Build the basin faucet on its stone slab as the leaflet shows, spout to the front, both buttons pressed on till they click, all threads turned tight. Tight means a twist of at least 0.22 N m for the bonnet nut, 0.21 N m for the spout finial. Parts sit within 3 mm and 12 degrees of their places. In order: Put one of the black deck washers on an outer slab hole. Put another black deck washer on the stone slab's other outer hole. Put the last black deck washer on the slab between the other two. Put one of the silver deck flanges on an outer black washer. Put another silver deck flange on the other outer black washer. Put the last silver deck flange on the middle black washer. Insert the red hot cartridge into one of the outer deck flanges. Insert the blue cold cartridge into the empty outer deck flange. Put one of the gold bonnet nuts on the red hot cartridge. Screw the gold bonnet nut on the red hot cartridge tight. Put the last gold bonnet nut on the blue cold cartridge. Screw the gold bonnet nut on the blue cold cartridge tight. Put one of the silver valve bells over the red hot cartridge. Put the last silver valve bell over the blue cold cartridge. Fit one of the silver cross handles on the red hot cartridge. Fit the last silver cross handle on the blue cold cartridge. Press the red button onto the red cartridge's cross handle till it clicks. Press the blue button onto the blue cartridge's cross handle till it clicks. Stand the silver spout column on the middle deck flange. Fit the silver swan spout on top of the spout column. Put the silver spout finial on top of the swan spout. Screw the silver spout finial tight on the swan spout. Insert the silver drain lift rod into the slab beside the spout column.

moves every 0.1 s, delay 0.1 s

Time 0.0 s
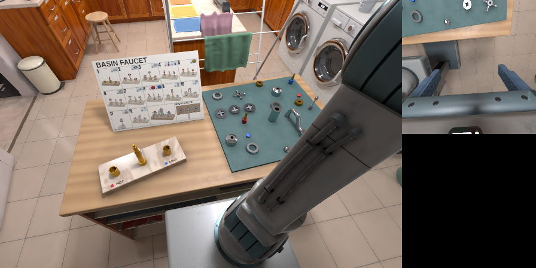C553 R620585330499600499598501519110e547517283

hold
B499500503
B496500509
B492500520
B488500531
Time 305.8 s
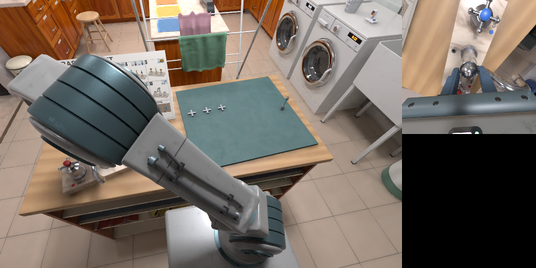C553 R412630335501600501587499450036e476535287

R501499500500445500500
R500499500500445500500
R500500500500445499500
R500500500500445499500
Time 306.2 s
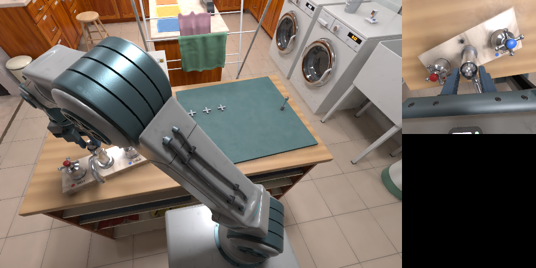C553 R411630335500600501598500519036e478534291

R500500500500444499500
R501499500500444500500
R501500500500445500500
R500500500500445499500e504500509
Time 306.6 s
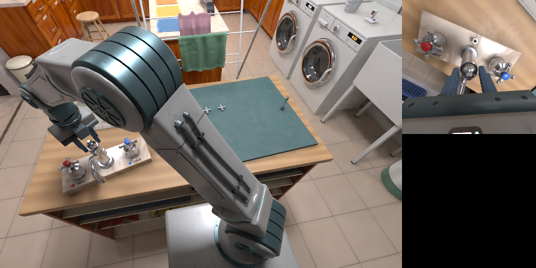C553 R412630335500600501552499585036e481534296

R500500500500445499500
R500500500500445499500
R501500501500445500500
R500500500500445500500
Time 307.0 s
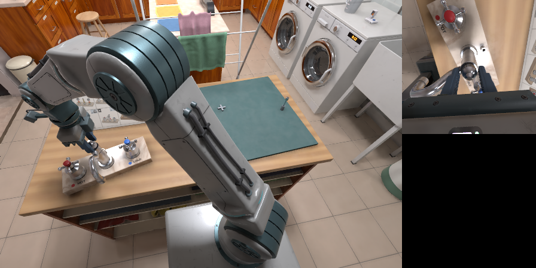C553 R412630335501600501474500597036e483534301

R500500500500445499500
R500499500500444499500
R501500500500444500500
R501500500500445500500
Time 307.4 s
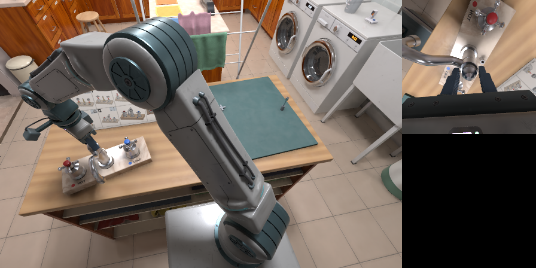C553 R412630335501600500407500537036e487535308

R500500500500445499500e504503510
R499500500500445499500
R500500500500447500500
R501500501500458500500
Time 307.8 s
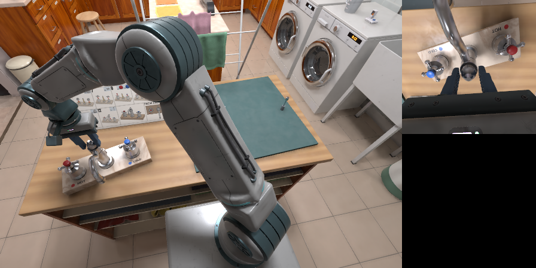C553 R411630335501600501405501468036e488536311

R501500500500471500464
R500500500500484500500
R500500500500493500500
hold
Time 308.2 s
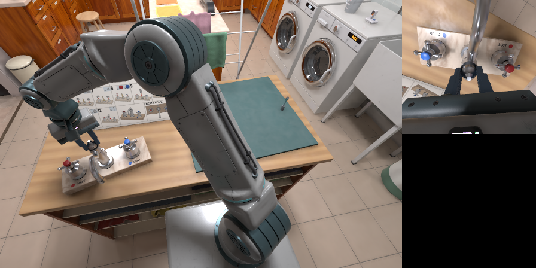C553 R411630335501600501424501435027e490536315

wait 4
R500501500
hold
hold
R500501500500523500500
R500501500500546500500
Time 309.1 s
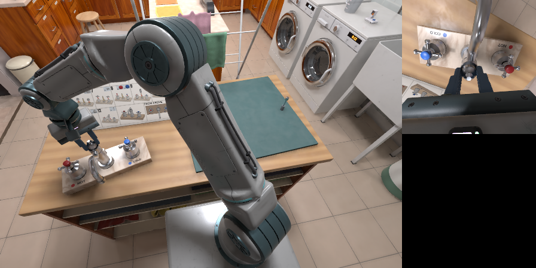C553 R411630335501600501422501437027e490537315

R500501500500555501500
R500501500500555501500
R500501500500555501500
R500501500500555501500
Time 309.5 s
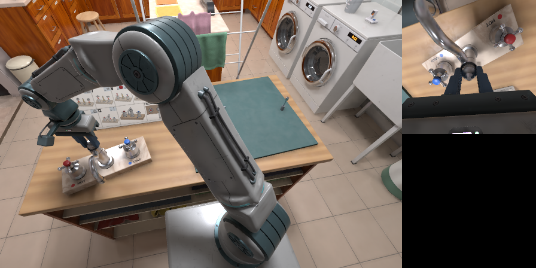C553 R411630335501600501401501512027e488535310

R500501500500555501500e494497485
R500501500500556501500
R500501500500556501500
R501501500501555501500
